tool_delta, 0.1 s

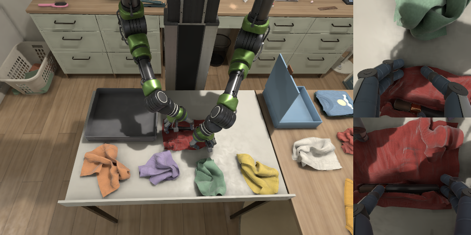R 41 837 493, 14 99 0, -99 14 -3, 104, tips 0 -61 146, 12 60 147, -12 60 146. L 149 847 406, 12 99 0, -98 12 -17, 30, tips 0 25 146, 12 -23 147, -12 -23 147. Base. Camera 868, 3 83 55, 100 -3 0

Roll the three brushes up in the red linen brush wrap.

R500500500500500500501t500501500i500500500m500500501 L514500501501500500502t500502501i500500501m500500500
